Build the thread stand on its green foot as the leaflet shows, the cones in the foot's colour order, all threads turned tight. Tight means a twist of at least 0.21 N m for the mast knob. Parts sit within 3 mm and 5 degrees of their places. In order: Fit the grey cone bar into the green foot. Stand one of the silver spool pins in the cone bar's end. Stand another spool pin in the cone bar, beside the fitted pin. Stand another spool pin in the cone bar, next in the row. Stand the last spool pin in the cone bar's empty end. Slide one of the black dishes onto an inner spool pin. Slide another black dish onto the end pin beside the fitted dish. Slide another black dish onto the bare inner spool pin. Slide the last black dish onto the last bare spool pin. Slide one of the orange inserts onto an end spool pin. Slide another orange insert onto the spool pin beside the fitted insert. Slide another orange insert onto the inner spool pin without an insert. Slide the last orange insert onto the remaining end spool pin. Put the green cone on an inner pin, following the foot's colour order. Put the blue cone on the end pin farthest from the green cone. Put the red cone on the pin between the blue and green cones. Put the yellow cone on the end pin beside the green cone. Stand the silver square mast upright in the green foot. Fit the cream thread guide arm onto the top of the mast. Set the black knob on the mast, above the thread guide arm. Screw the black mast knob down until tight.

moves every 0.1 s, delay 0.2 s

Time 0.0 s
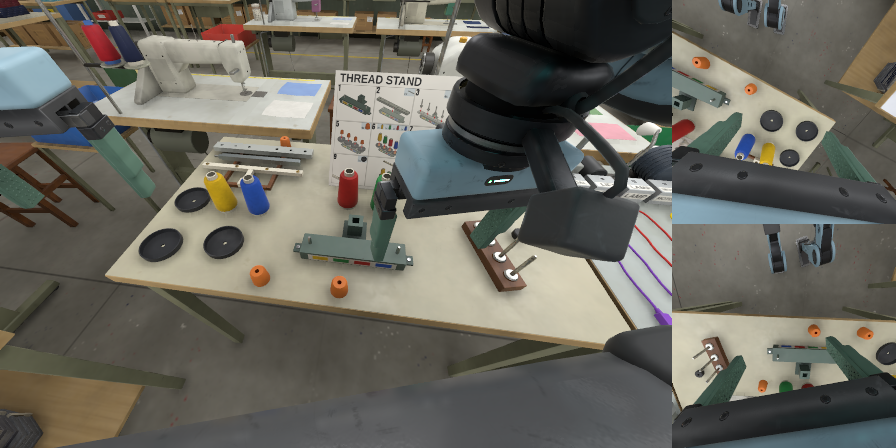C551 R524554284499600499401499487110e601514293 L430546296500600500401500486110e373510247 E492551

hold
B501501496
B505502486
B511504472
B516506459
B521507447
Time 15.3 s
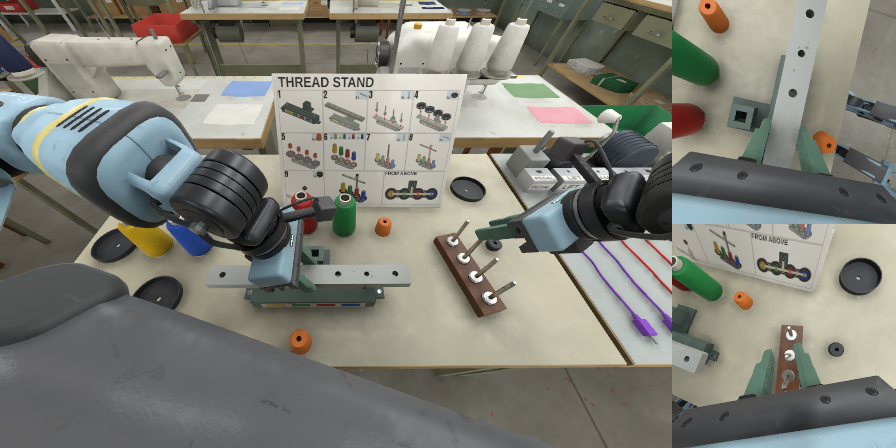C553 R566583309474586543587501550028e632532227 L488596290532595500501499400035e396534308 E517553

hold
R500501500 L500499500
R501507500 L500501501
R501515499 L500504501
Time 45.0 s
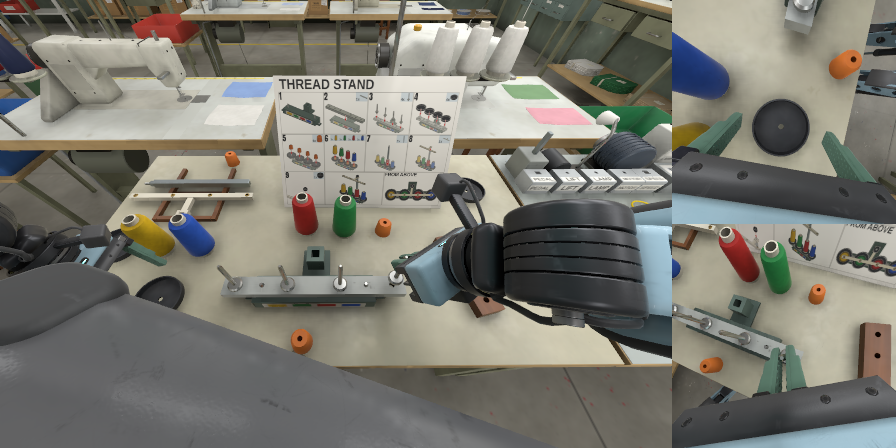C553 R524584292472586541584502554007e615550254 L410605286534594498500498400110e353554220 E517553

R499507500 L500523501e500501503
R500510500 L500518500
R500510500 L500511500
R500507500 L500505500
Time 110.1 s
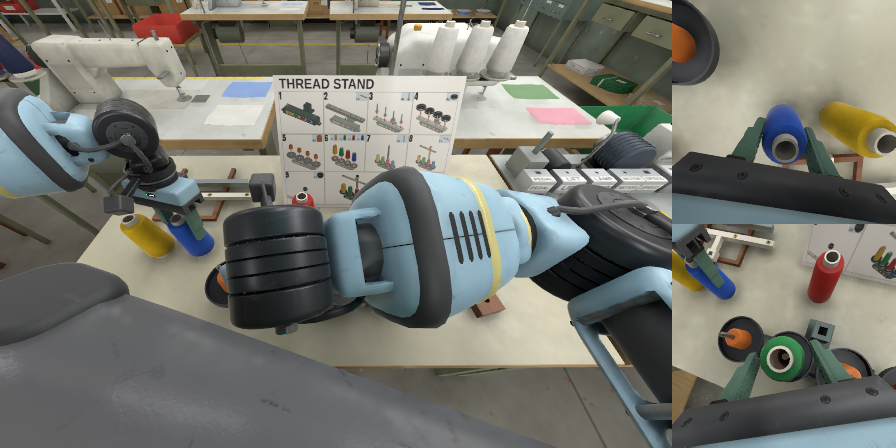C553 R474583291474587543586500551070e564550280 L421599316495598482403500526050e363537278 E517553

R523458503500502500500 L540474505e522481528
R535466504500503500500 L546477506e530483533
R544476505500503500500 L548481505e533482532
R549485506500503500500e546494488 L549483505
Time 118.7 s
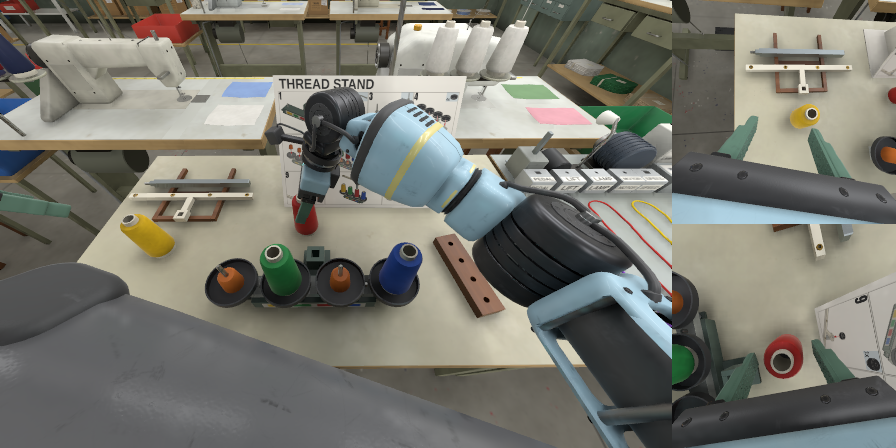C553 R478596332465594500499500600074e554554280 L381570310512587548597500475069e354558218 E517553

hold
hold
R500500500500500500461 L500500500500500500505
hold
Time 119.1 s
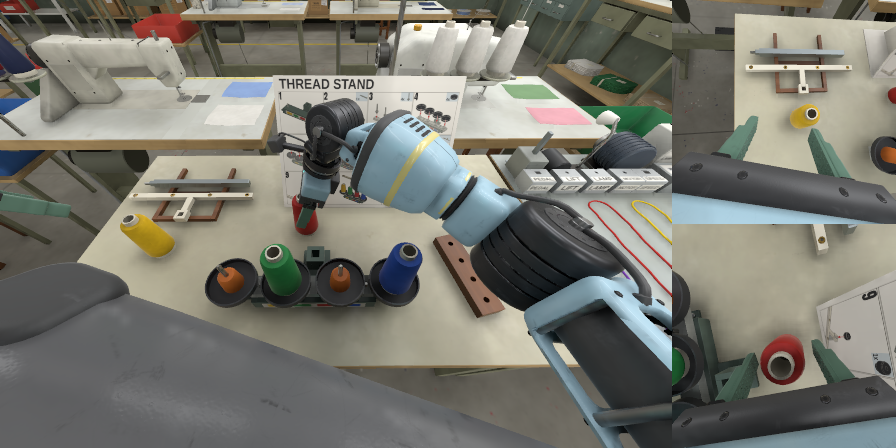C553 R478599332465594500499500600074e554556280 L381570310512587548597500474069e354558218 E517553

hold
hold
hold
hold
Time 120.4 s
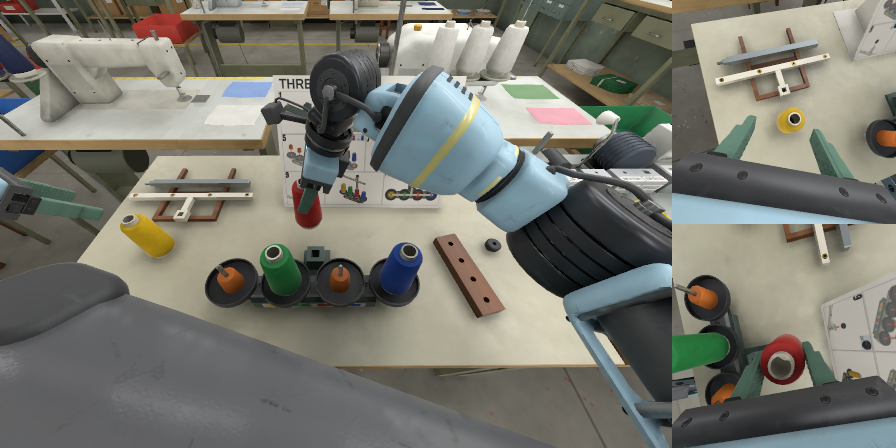C553 R483580323465594501500499600049e564548280 L392575315525587542586500449074e353556224 E517553

R520476459 L510512503500511499500e500499508
R520478457 L505508501500507499500
R520481456 L501503500500503500500
R517489465
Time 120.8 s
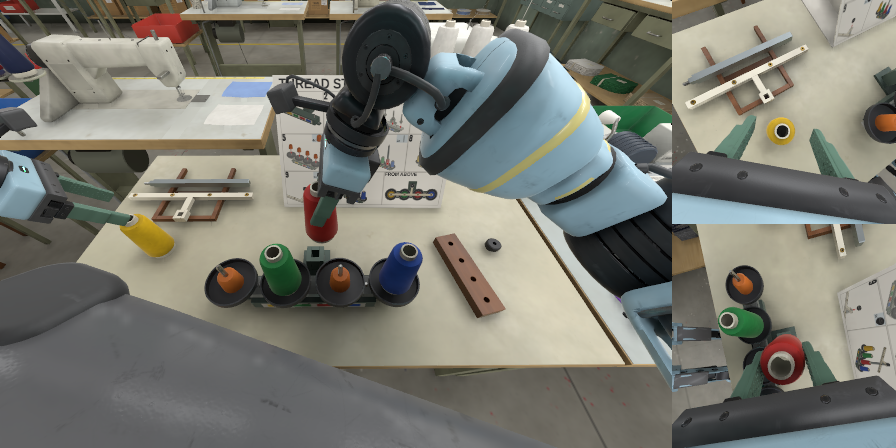C553 R491568306465594500500500600049e577546278 L398580317534587535573499431074e352555229 E517553

R511499478
R504504490
R501503496
hold
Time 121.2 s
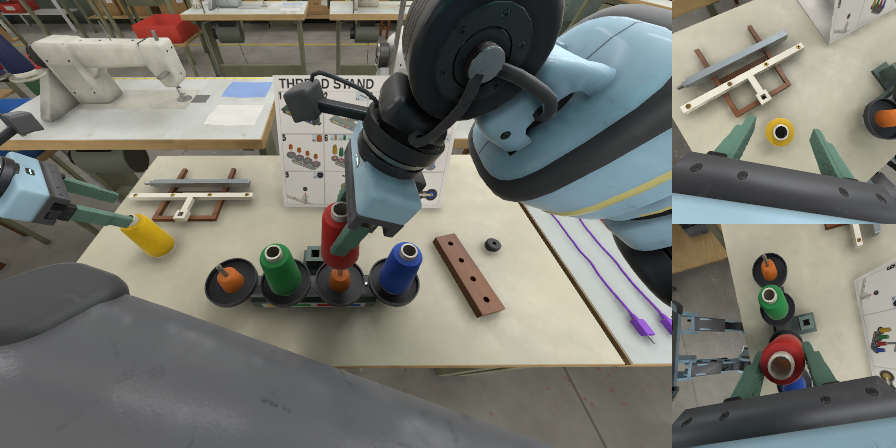C553 R498563291465594500499500600049e586545275 L399581318535587534571499429074e352555230 E517553

L500500500
hold
R499501501 L500506500
R499503501 L500516500
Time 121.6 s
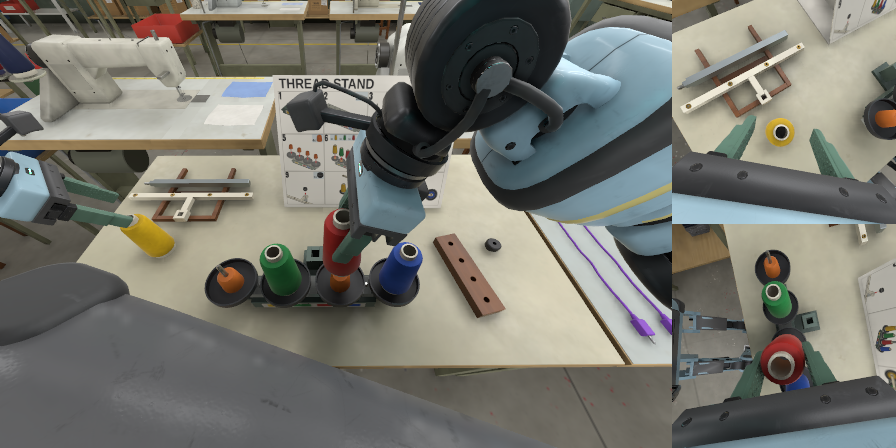C553 R499563290465594499499501600049e587546275 L399581318535587534571499429074e352555229 E517553

R499510501 L500527500
R500519500 L500538500e501503492
R500525500 L500537500e502505496
R500527500 L500522500
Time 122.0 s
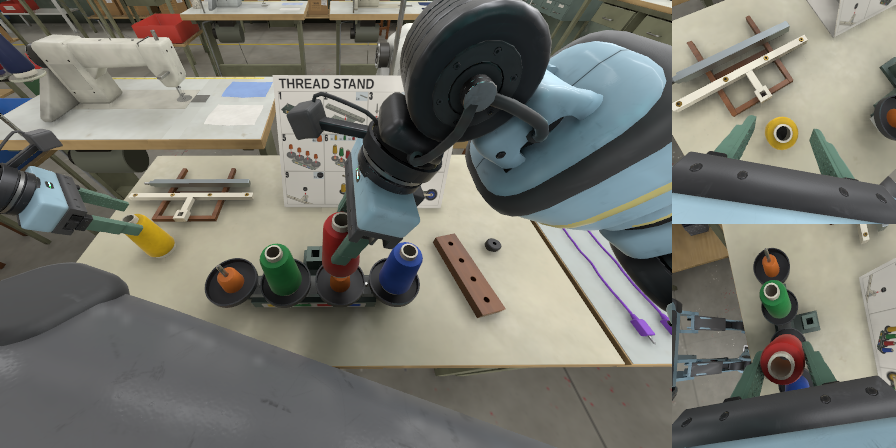C553 R498567291465594499499501600049e587547274 L399590318535587534571499429074e352555228 E517553

R500527500 L500509500
R500527500
R500522500
R501515500
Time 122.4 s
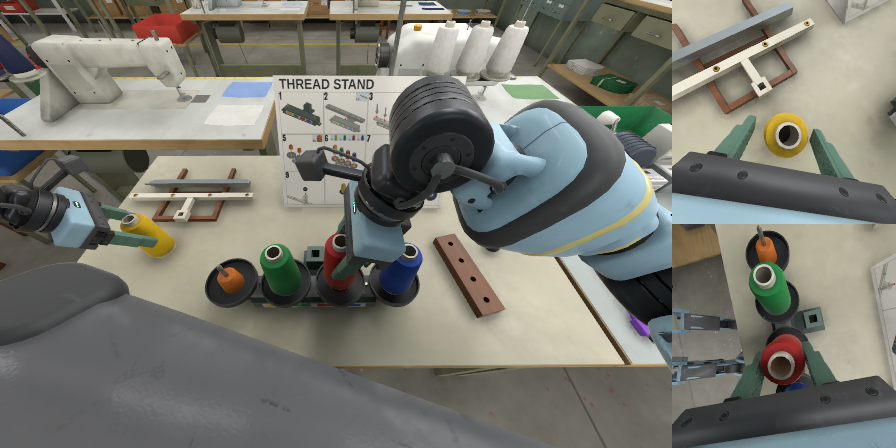C553 R498579291465594499499501600049e588554273 L399599318535587534571499429074e353556226 E517553

R500506500
hold
hold
R500501500
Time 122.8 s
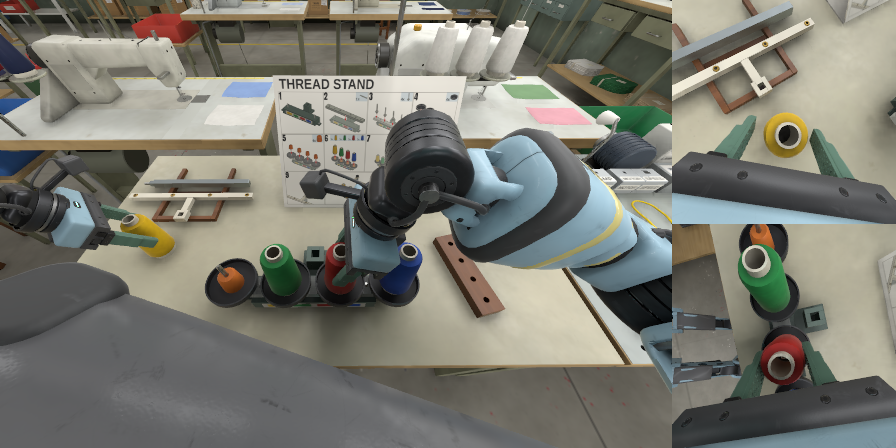C553 R498584291465594500499500600049e589558272 L399599318535587534571499429074e353556226 E517553

R500500499
R500499499
R500499499
R500500499
R500501499
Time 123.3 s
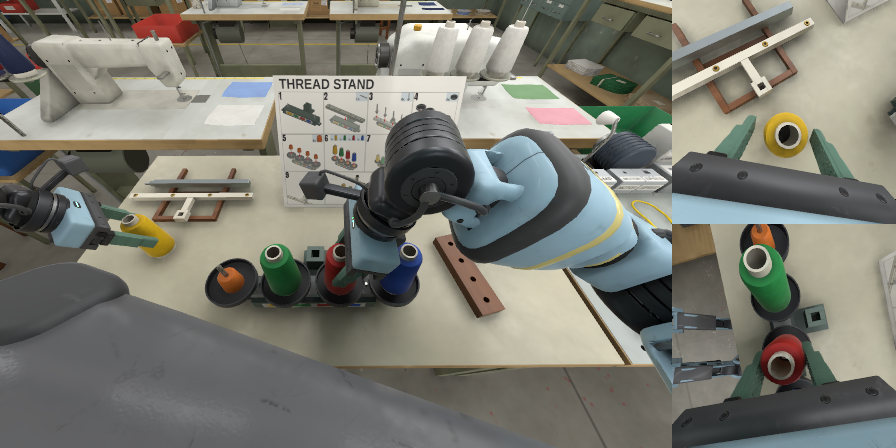C553 R498584290465594499499500600049e589558271 L399599318535587534571499429074e353556226 E517553

R500501500
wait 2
R500501500499500500521 L500500500500500500460
hold
R500500500500500500500
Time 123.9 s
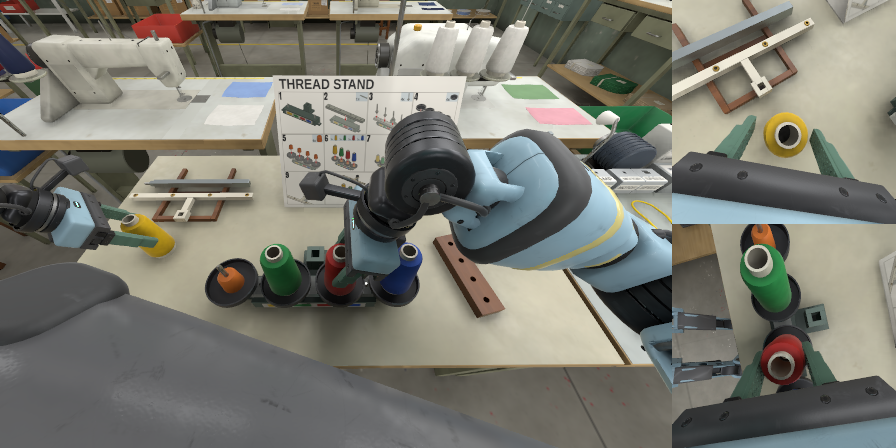C553 R498584290465594499499500600049e589558272 L399599318535587534571499429074e353556226 E517553

hold
hold
hold
R500495500500501500500 L500496500500501500500
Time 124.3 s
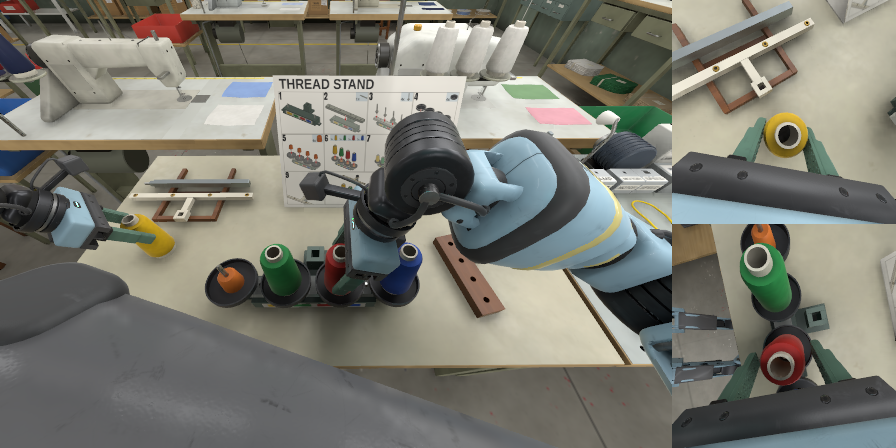C553 R498584290465594499499501600070e589558271 L399599318535587534571499429049e353556226 E517553

R500485500500502500500 L501489499500503500500
R505475501500506501500 L507481497500507500500
R514469503500512502500 L514477493500513500500
R526471505500516502500 L520477489500517500500e499498510
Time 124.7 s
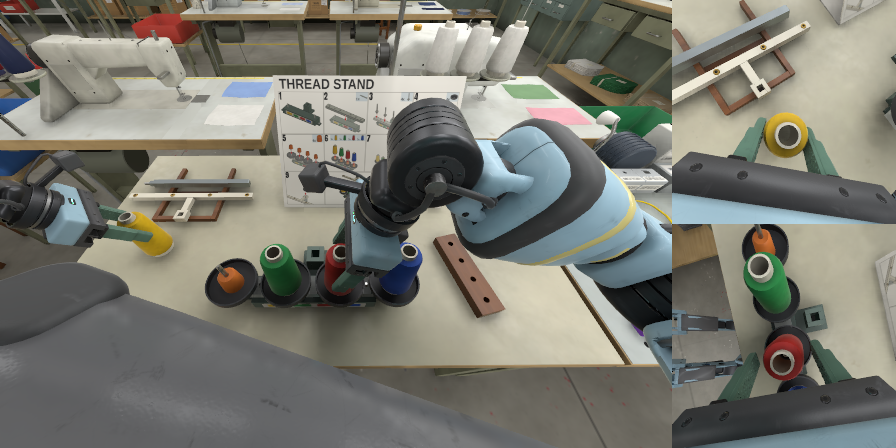C553 R498580290465594500502501600070e589557272 L399596317536587533568499427049e353556227 E517553

R534478506500518502500 L524479488500518500500e499500512
R539485506501518502500 L525480487500518500500e499497514
R542490507501518502500 L526481487500518500500e499495516
R543494507501518502500 L526483486500517500500e500496517
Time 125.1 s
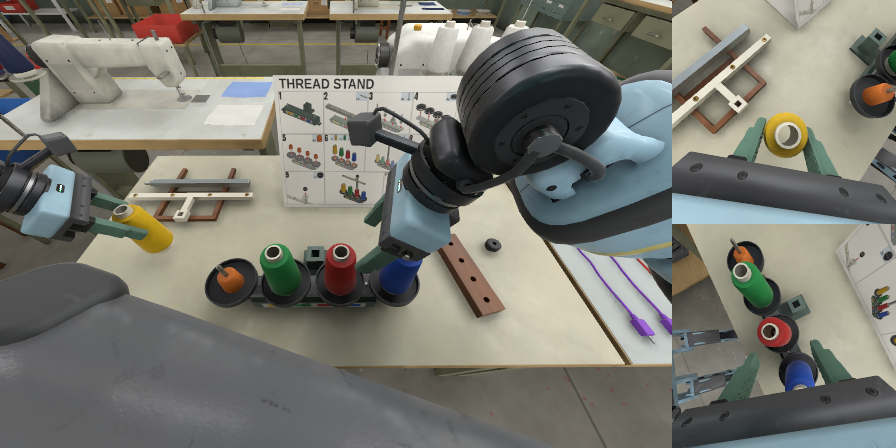C553 R510568293462592509526501597070e597551269 L408586313543587523548499412049e352554231 E517553

R544497507501518502500 L527483486500518500500
R543498506501517502500 L526484486499518500500
R544499507501517502500 L526484486499518500500
R544499507501518502500 L526484486500517499500
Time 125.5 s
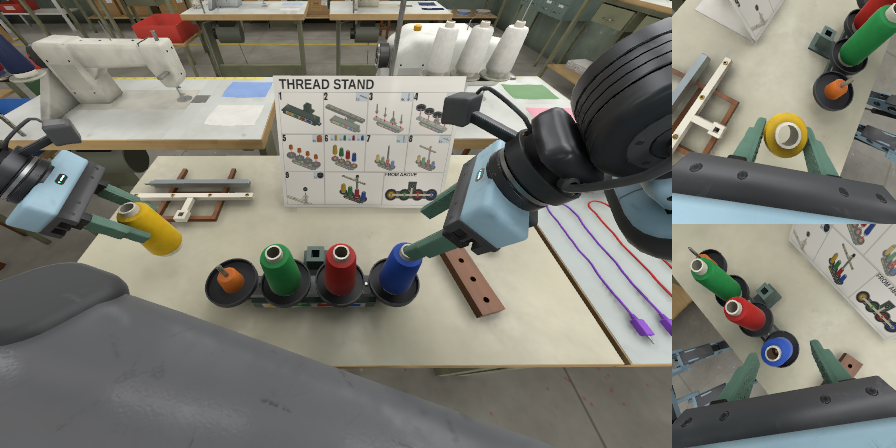C553 R530566296463591520551501586070e612551258 L420578306548587511523499403049e352552238 E517553

R543499507501518501500 L526485486500517499500
R544499506502517501500 L527485486500518500500
R545499506502518501500 L527485486500518500500
R545500507501518501500 L527485486500517500500
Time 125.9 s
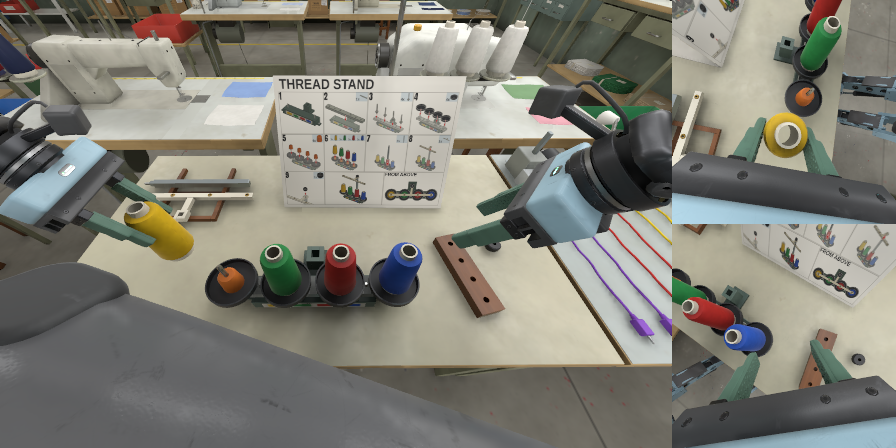C553 R551565299468589533574502567070e625552241 L433571299549587495493499400049e353546251 E517553

R544500507502518501500 L526486486500517500500
R544503506502518501500 L527488486499518500500
R545504506502518501500 L528489485499518500500
R537507505502515501500 L523493487500515499500
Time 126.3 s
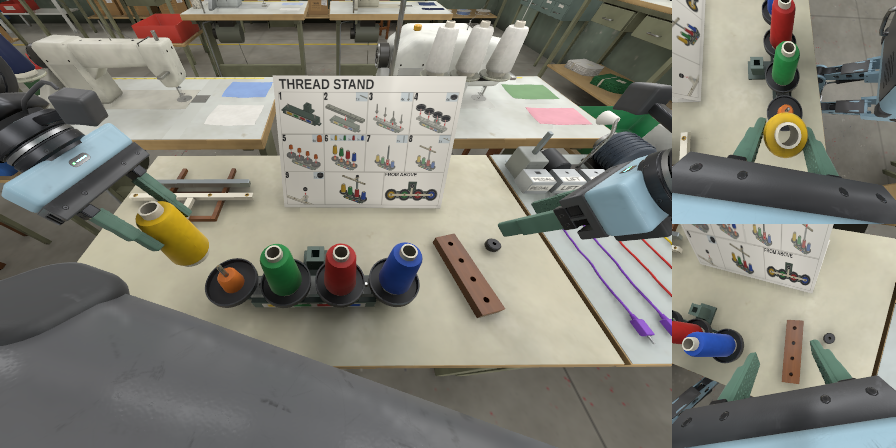C553 R569566302476588542588502547070e631551231 L443565294546587484470499405049e355540260 E517553

R525510504502511500500 L516500491500511499500
R513509502501507500500 L508503495500506500500
L503502499
hold
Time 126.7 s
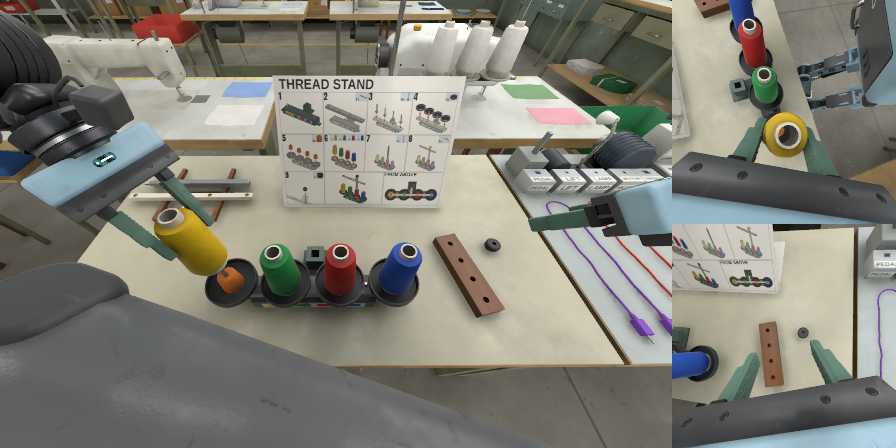C553 R583569304484586548596502528070e634552221 L452564289542587475451498413049e359534271 E517553

hold
hold
R500500500 L500502500
L500506500
L500515500499500499500
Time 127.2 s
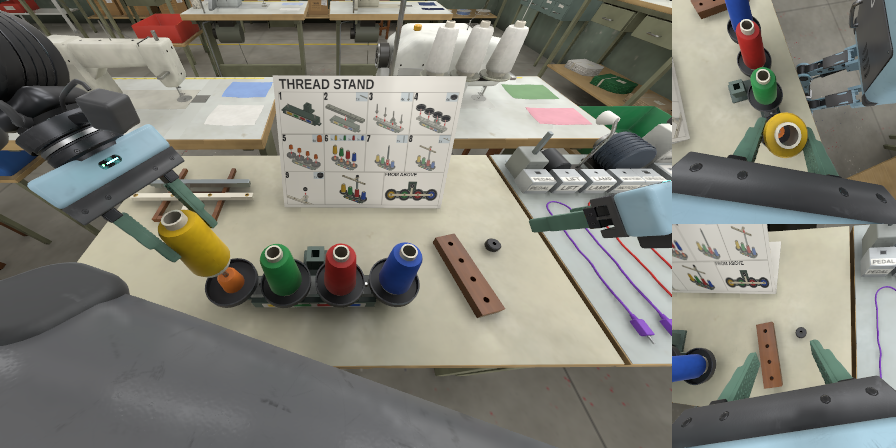C553 R583570304484586548596502527070e634552220 L452564289542587474451498413049e360534272 E517553

L500523500
L499525500500501499500
L499526500
L500526500
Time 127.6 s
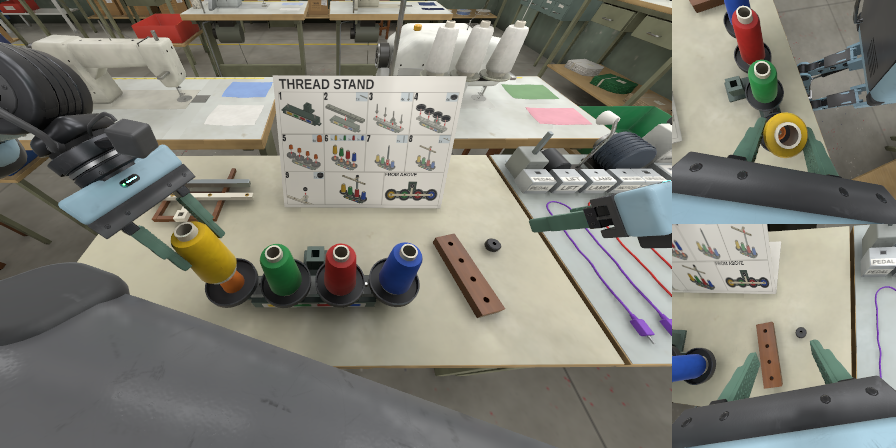C553 R583570304484586548596502527070e634552220 L452572289543586473450498413049e359535271 E517553

L500524500
L500517500
L500510500
L500505500
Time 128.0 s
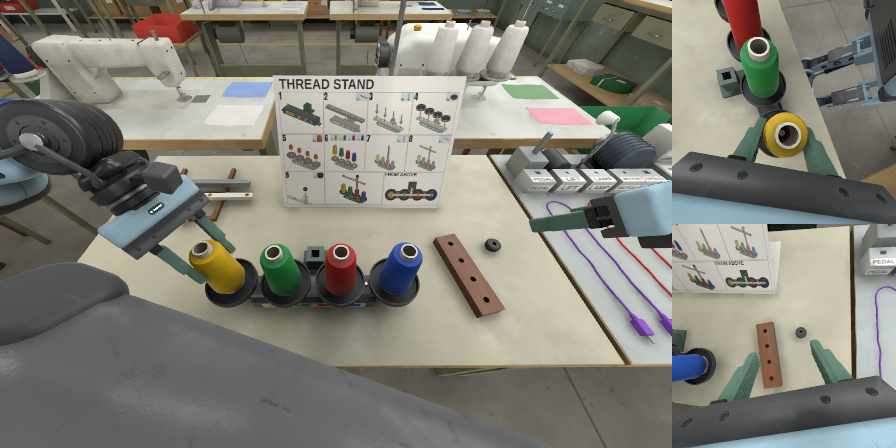C553 R583570304484586548596502527070e634552220 L452583289543586473450498414049e359538270 E517553

hold
hold
R500500500500500500482 L500501500500500500521
hold
hold
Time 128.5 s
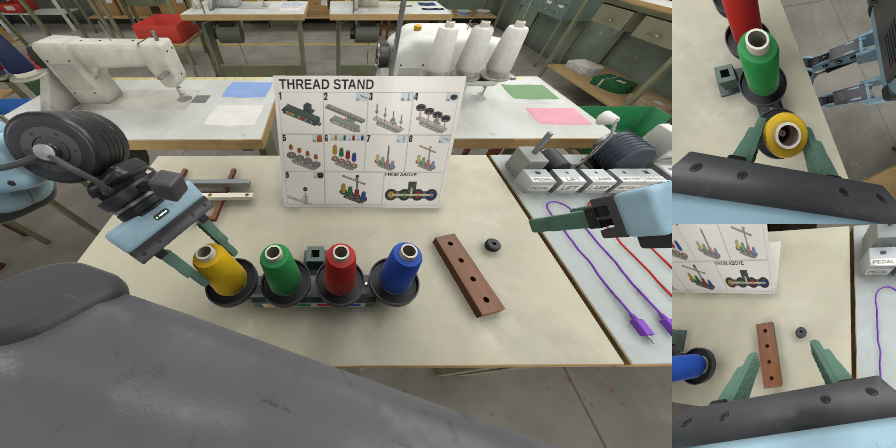C553 R583570304484586548596502527070e634552220 L452584289543586474450499414049e359539270 E517553

hold
R501504503499498499500 L500493500500499500500
R502511508498495499500 L499482500
R504521514495490498500 L492478506499498500500
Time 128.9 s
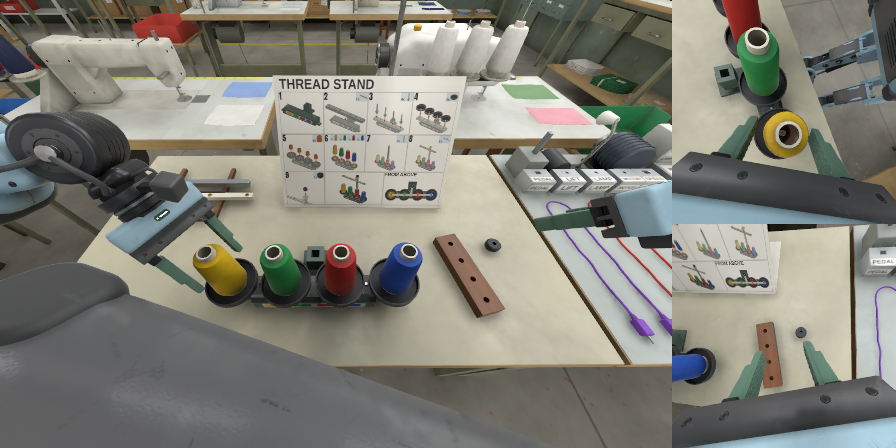C553 R583570304484586548596502527052e634552220 L452585289543586474450499414070e359539270 E517553

R506530519493486497500 L479484514499497499500
R506536522493484497500 L469492524499495498500
R506538521493483496500 L465499533499494498500
R507539518493483495500e490508520 L465503539499493498500
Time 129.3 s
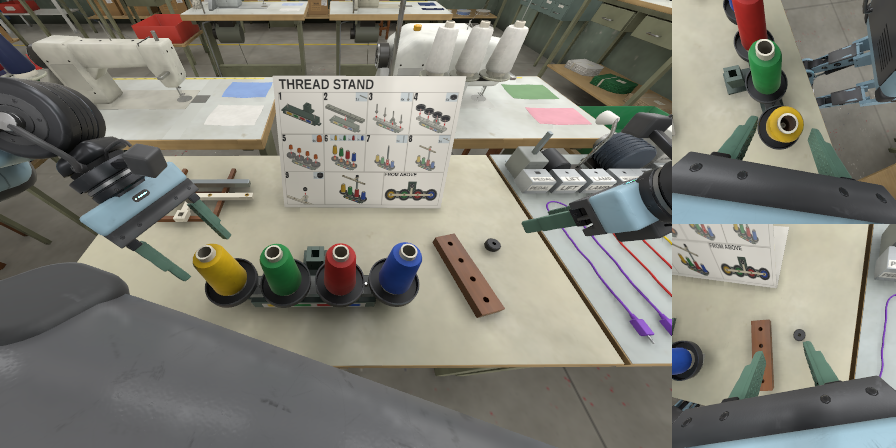C553 R585578310481590540592501540052e632555224 L448577292545586474453498412070e357539267 E517553

R506541515493483494500 L466503543499493499500
R504537511495485495500 L466503545499493498500
R502529506496488496500 L467502545500492498500
R502518502498493497500 L468501545500491498500
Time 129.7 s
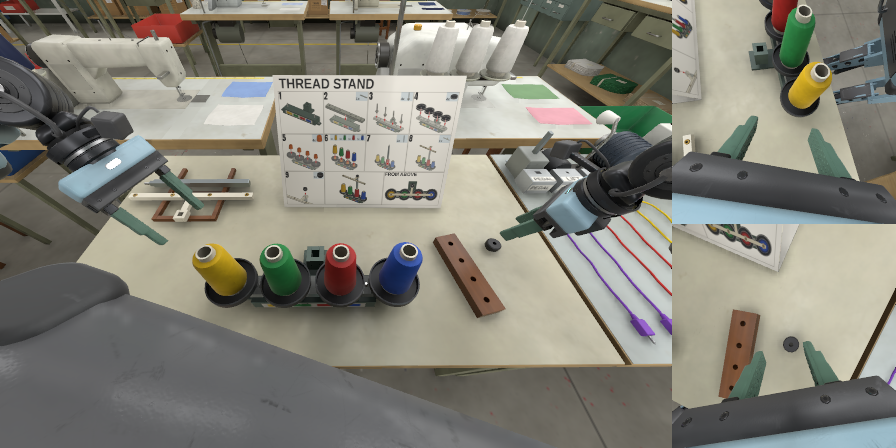C553 R588598319480595523576501565052e626561235 L431577310550584478463498407070e356540262 E517553

R501507500 L469501545500492498500
R500501500500499500500 L468502546500492498500
L468502546500492498500e509494521
Re500498500 L469502546500491498500e512492524
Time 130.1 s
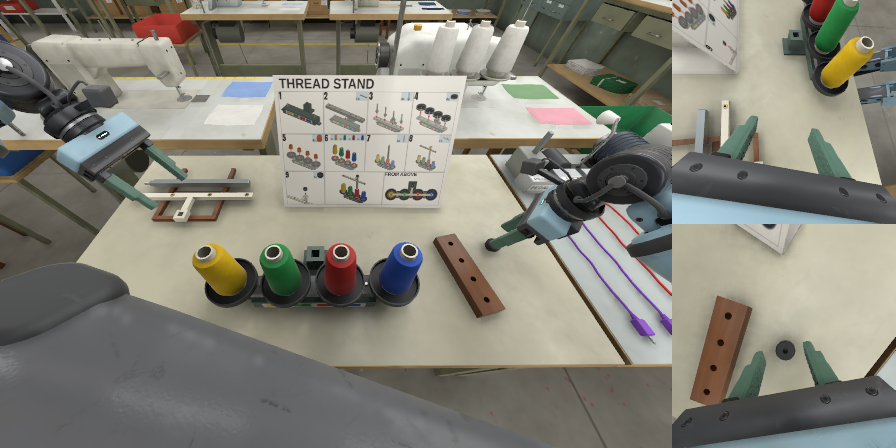C553 R589604319481596519570500571052e625562236 L418578328556581483473498404070e357539266 E517553

L469505546500491498500e515493527
L470509544500492498500e517496530
L471515542500493499500e522498533
L475524539500493499500e525503534
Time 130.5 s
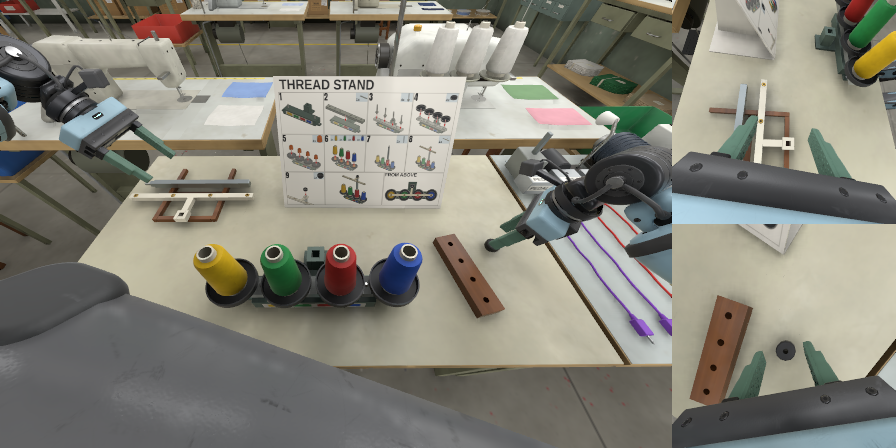C553 R588605320481596518570500571052e625562236 L404579348560579490486499401070e362537276 E517553

L479535532500493499500e526509533
L485539523500494499500e523516526
L493536513500496499500
L498527506500497500500
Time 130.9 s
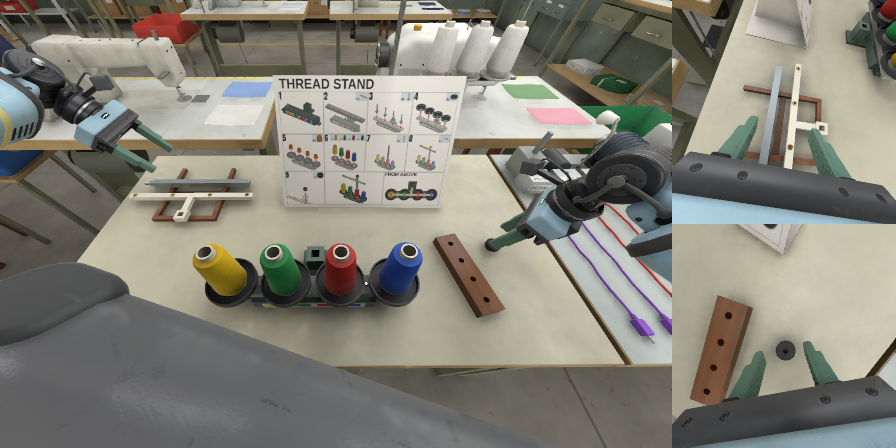C553 R588605320481596519570500571052e625562236 L393589364563577496496498400070e372538291 E517553

L500511502
L500503500
hold
hold
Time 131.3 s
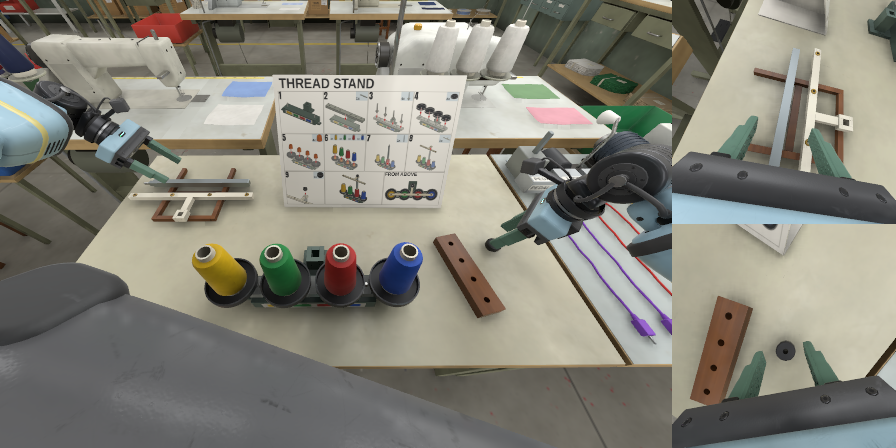C553 R588604320481596519570500571052e625562236 L391600367564577499500498400070e377543295 E517553

R501513500 L501501500500500500466
R501524499 L500502500
R500524499500501500500 L500507500
R500516500 L501513501501501500500
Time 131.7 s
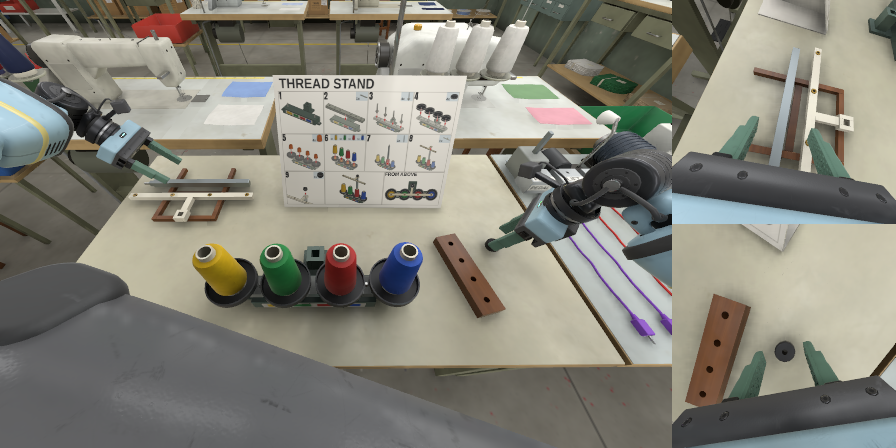C553 R589608319481596519570500571052e625563236 L391600367564577499500498400060e377543295 E517553

R500508500 L501521501
L500526500
L500519500
L500510500
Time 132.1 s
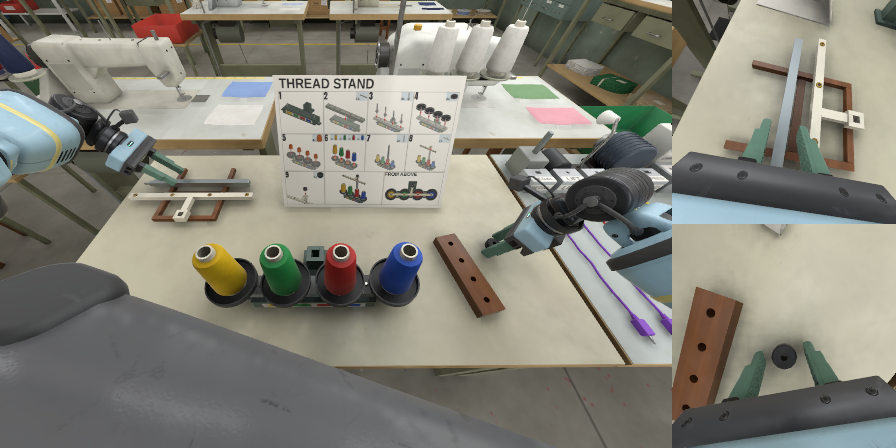C553 R589614319481596519571500571052e625566235 L391607367564577499500499400036e378546296 E517553

hold
hold
hold
R500500500500500500462 L500500500500500500464
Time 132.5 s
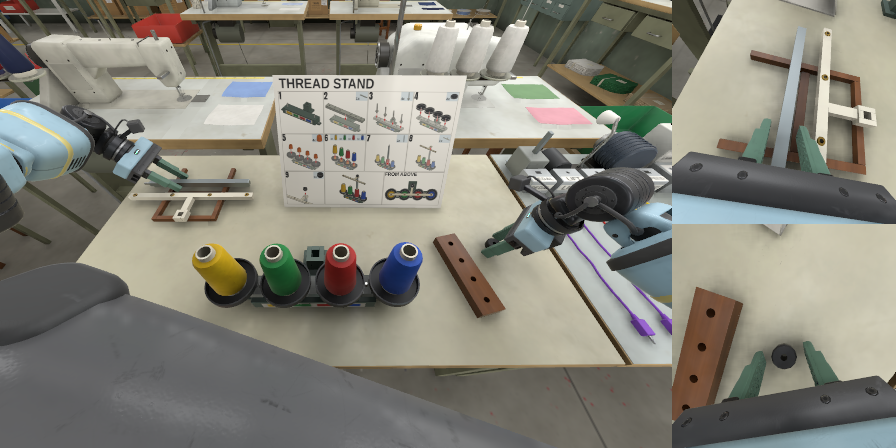C553 R589614319481596519571500571052e625566235 L391611367564577499500499400036e380549297 E517553

hold
hold
hold
hold
hold
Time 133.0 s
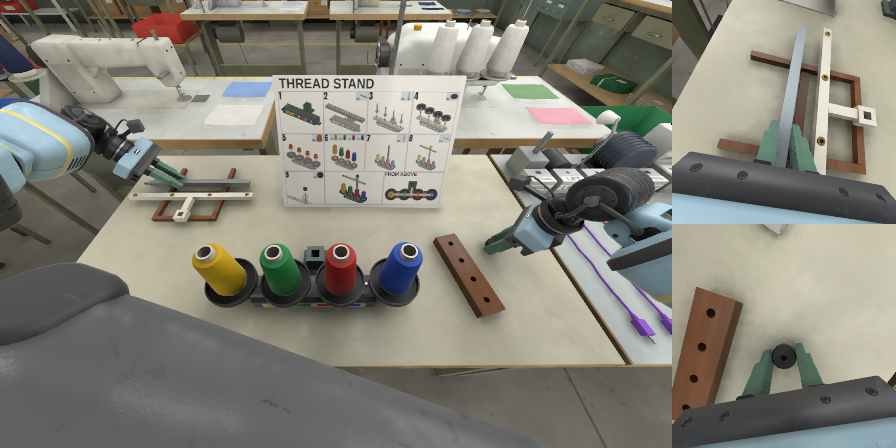C553 R589614319481596519571500571030e625566235 L391611367564577499500499400015e380549297 E517553

R500494500 L500494500500500501500
R500484500 L501483499500500504500
R500473500 L506473496500500507500
R500466499 L512469492500500510500
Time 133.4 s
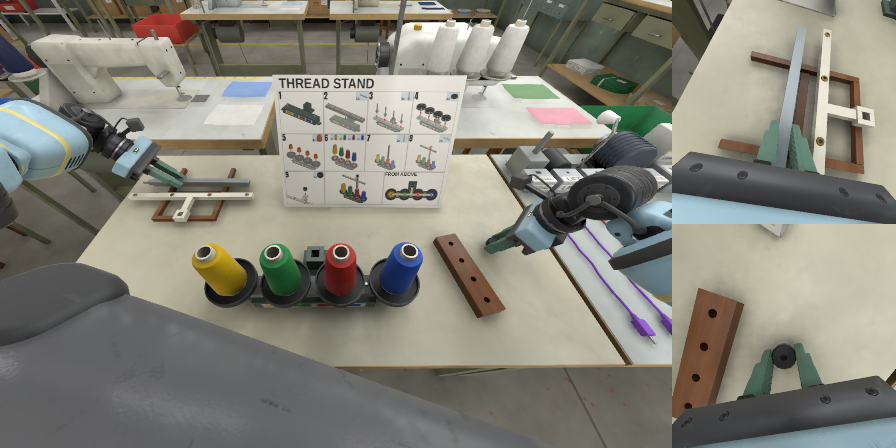C553 R589612319481596519571500571030e625565235 L391609367563578499500499400015e379548297 E517553

R500462498 L517468489500500511500
R498458497 L524469485500500513500
R496454495e500491503 L531471481500500515500e488482484
R494450492e502478505 L537473477500500516500
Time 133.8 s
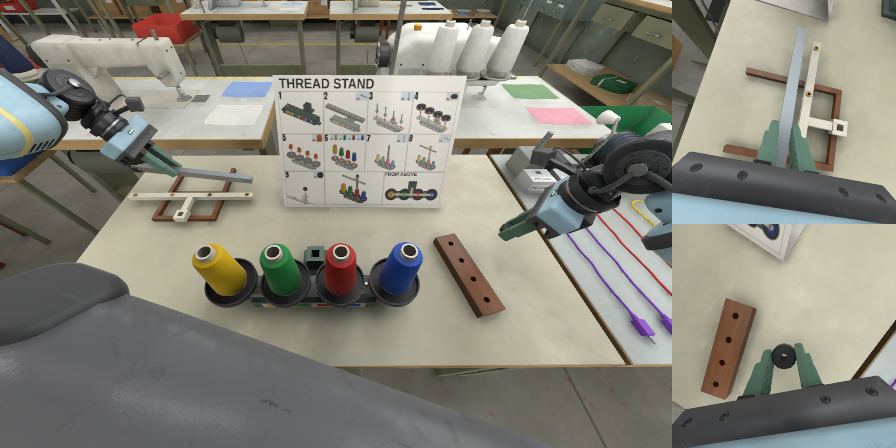C553 R589597319481596519571500571030e626560236 L397596364549587499500499400015e371539288 E517553

R493451489 L539477475499500516500
R489451484 L539479475499500516500
R485454479 L541479475499501516500
R482459474e504476496 L541480474499500517500e515481515
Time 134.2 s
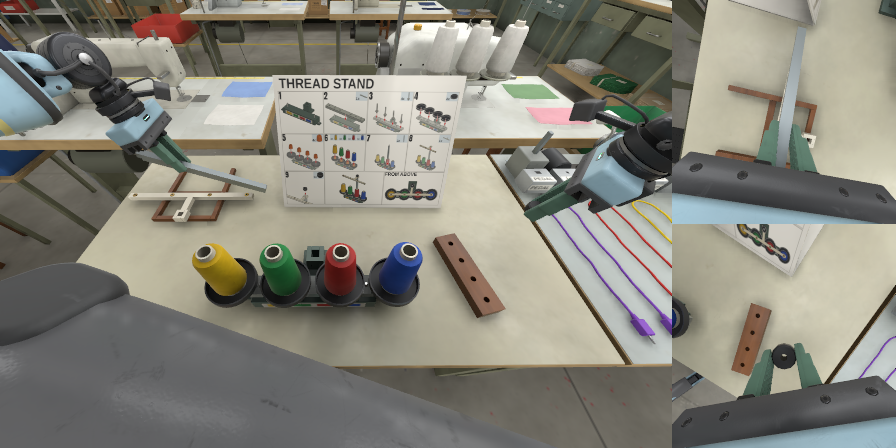C553 R586575315481596519571500571030e627551238 L412586354525597500501500400015e367533283 E517553

R480463471e505474494 L541480474499500517500e521477520
R483476476 L541480474499500517500e527476523
R490494486 L541481475499500517500e532475524
R496502494 L541481476500500516500
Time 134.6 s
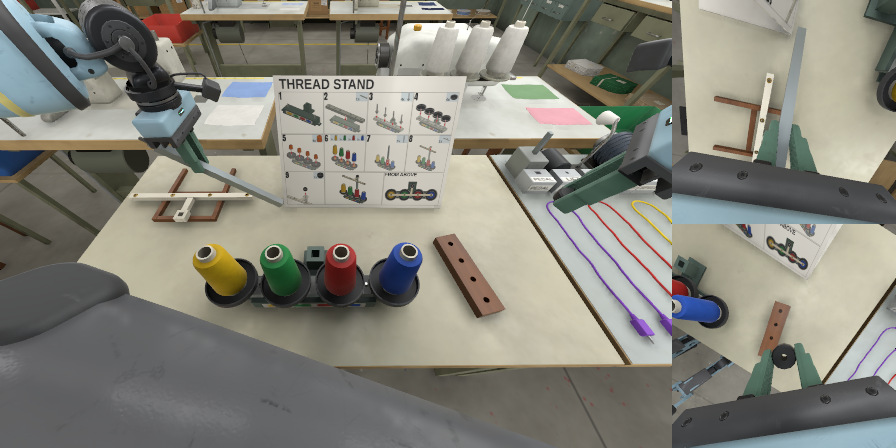C553 R578557303481596519571500571030e628542237 L430577343498600499500499400015e373525289 E517553

L541480475500500517500
L541479474500500517500
L541480474499500517500e556472519
L540481475499499517500e560474515
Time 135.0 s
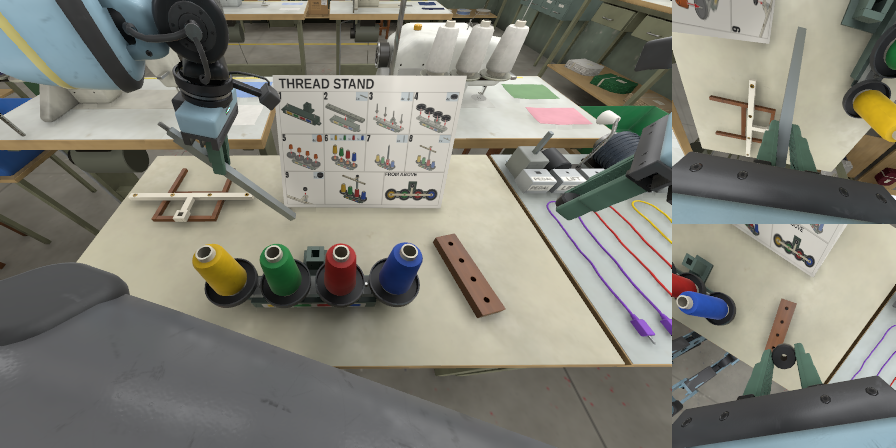C553 R576557301481596518571501571030e629541236 L448568332471596500500500400015e389514300 E517553

L540480476500499517500e563476510
L541480475500500517500
L541481474500500517500e567481499
L541483474500500517500e571475488
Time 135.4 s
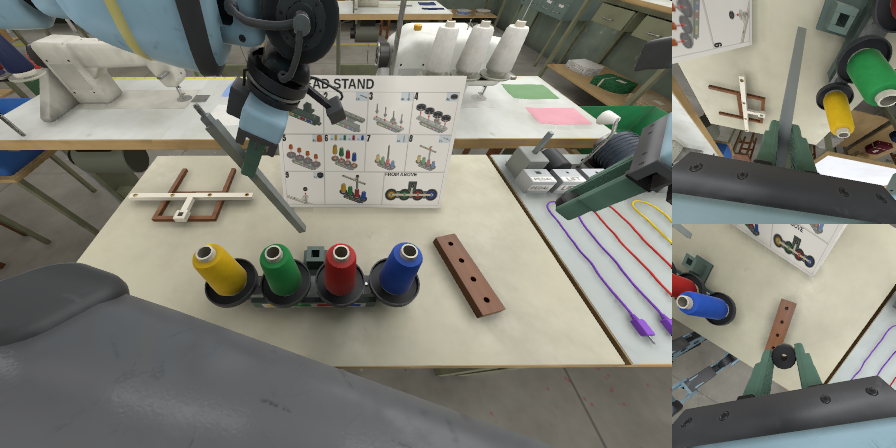C553 R576557301481596518571501571030e629541236 L465559321447585500501500400015e416503307 E517553

L542485474500500517500e576470475
L535491479500500514500e564478473
L523500486500500510500e546492481
L510504494500500505500e523499491
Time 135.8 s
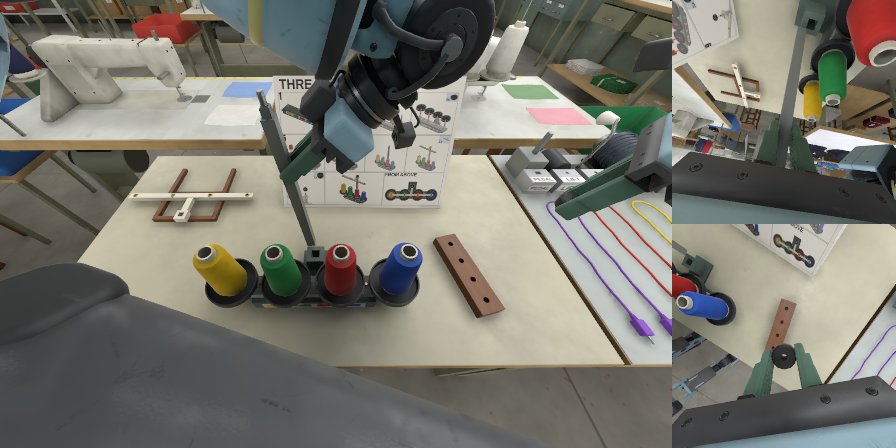C553 R576558301481596518571501571030e629541236 L483553310427568499501500400015e447492302 E517553

L503502498e508500497
Le501499499
hold
hold
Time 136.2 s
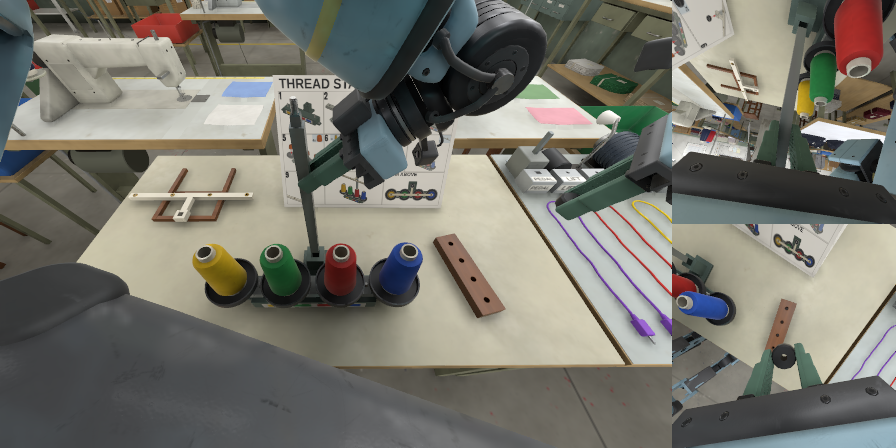C553 R576557301481596518571501571030e629541236 L488553307423563499501501400015e459490296 E517553

L500502500
L500504500
L500507500
L500511500
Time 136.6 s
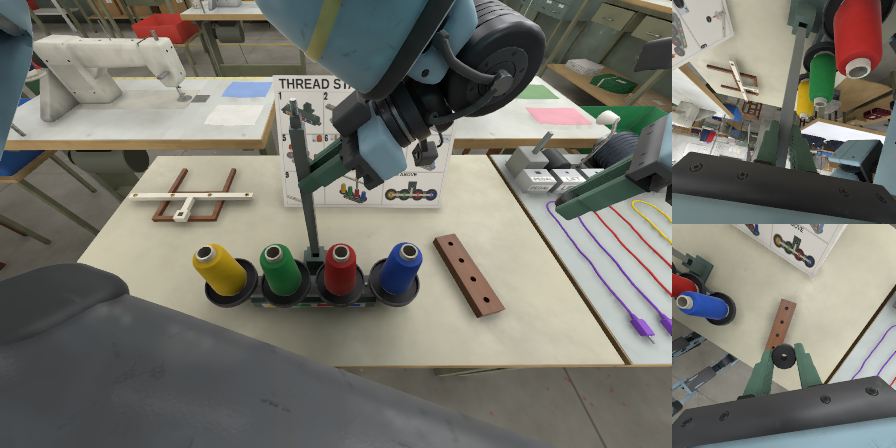C553 R576557301481596518571501571030e629541236 L487554307423563499501501400015e459490296 E517553

L500514500
L500515500499501500500
L500517500
L500517500
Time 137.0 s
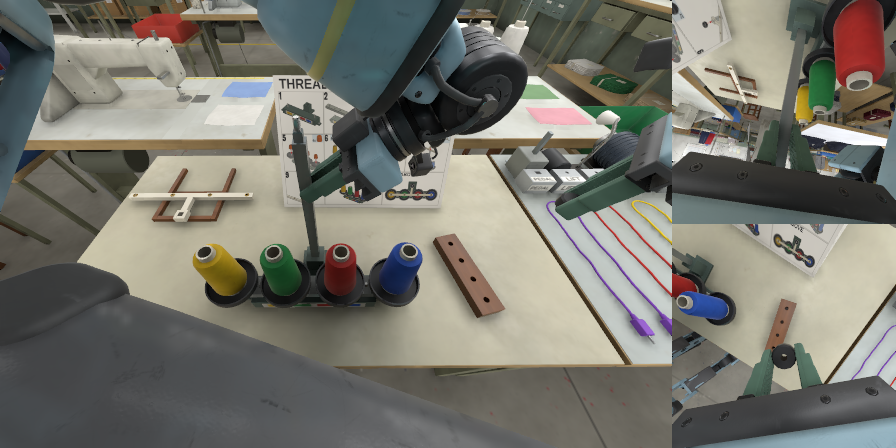C553 R576557301481596518571501571030e629541236 L487559307423563499501500400015e460492298 E517553

L500514500
L500510500
L500506500
hold
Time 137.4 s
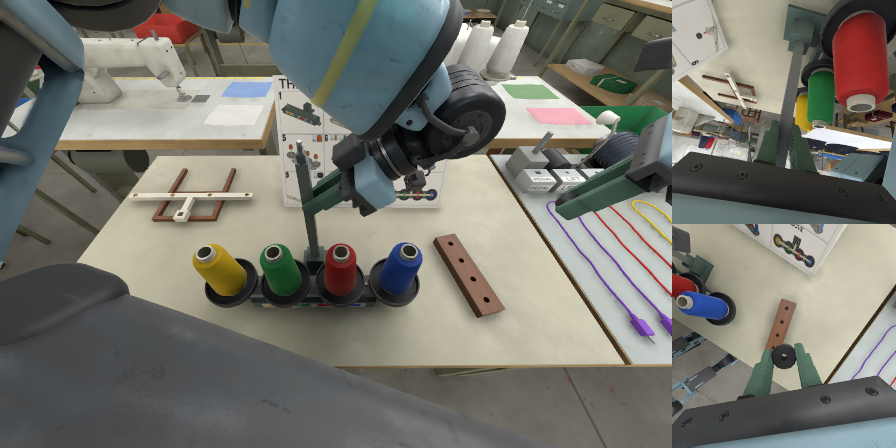C553 R576557301481596518571501571030e629541236 L487566307423563500500500400015e461496300 E517553

hold
L500501500500500500532
hold
hold
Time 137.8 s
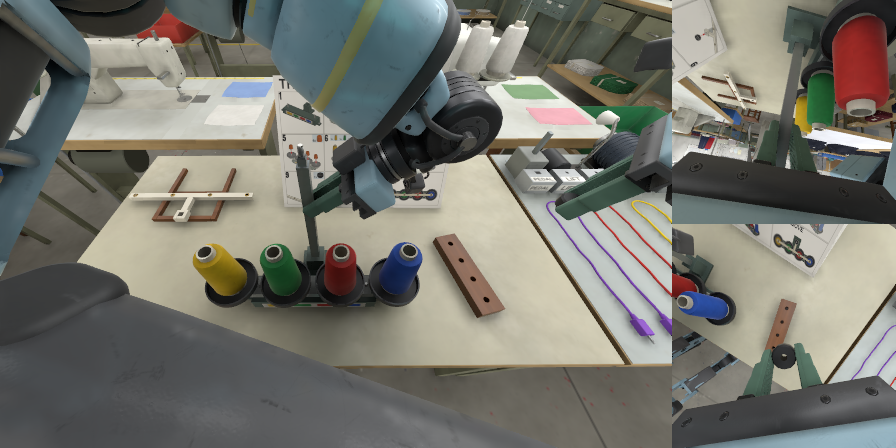C553 R576557301481596518571501571030e629541236 L487566307423563500500500400016e461496300 E517553

hold
hold
L500491501500501499500
L500478501500503498500e492485493
